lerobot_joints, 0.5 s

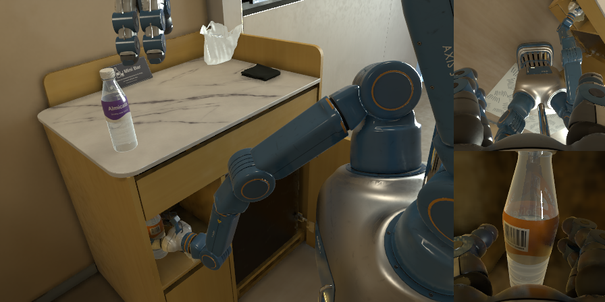R joints 5 116 -35 50 -138 73 -90, 631 -304 484, 87 -50 0, -50 -87 0, 76, tips 0 -50 116, 15 48 118, -15 49 117. L joints -50 23 -26 63 -9 103 113, 445 56 1149, 0 0 -100, -1 -100 0, 115, tips 0 72 116, 15 -71 117, -15 -71 117. Torso joints 18. Camera 331 531 1247, 6 -86 -51, -100 -3 -8
{"right_j1.pos": 4.7, "right_j2.pos": 115.7, "right_j3.pos": -35.3, "right_j4.pos": 50.1, "right_j5.pos": -138.1, "right_j6.pos": 73.1, "right_j7.pos": -89.6, "right_grip.pos": 66, "right_thumb_x.pos": 0.0, "right_thumb_y.pos": -50.0, "right_thumb_z.pos": 115.8, "right_index_x.pos": 15.1, "right_index_y.pos": 47.8, "right_index_z.pos": 117.7, "right_middle_x.pos": -15.4, "right_middle_y.pos": 49.1, "right_middle_z.pos": 117.3, "left_j1.pos": -49.7, "left_j2.pos": 23.5, "left_j3.pos": -25.9, "left_j4.pos": 63.2, "left_j5.pos": -8.7, "left_j6.pos": 102.6, "left_j7.pos": 113.1, "left_grip.pos": 100, "left_thumb_x.pos": 0.0, "left_thumb_y.pos": 72.0, "left_thumb_z.pos": 115.6, "left_index_x.pos": 15.2, "left_index_y.pos": -70.6, "left_index_z.pos": 117.3, "left_middle_x.pos": -15.2, "left_middle_y.pos": -70.6, "left_middle_z.pos": 117.3, "t1.pos": 17.8}

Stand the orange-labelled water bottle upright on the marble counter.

{"right_j1.pos": 6.0, "right_j2.pos": 115.5, "right_j3.pos": -33.3, "right_j4.pos": 49.2, "right_j5.pos": -140.2, "right_j6.pos": 73.6, "right_j7.pos": -90.8, "right_grip.pos": 63, "right_thumb_x.pos": 0.0, "right_thumb_y.pos": -47.0, "right_thumb_z.pos": 115.8, "right_index_x.pos": 15.1, "right_index_y.pos": 45.8, "right_index_z.pos": 117.7, "right_middle_x.pos": -15.4, "right_middle_y.pos": 46.1, "right_middle_z.pos": 117.3, "left_j1.pos": -49.8, "left_j2.pos": 23.5, "left_j3.pos": -25.9, "left_j4.pos": 63.3, "left_j5.pos": -8.7, "left_j6.pos": 102.5, "left_j7.pos": 113.2, "left_grip.pos": 100, "left_thumb_x.pos": 0.0, "left_thumb_y.pos": 72.0, "left_thumb_z.pos": 115.6, "left_index_x.pos": 15.2, "left_index_y.pos": -70.6, "left_index_z.pos": 117.3, "left_middle_x.pos": -15.2, "left_middle_y.pos": -70.6, "left_middle_z.pos": 117.3, "t1.pos": 18.2}
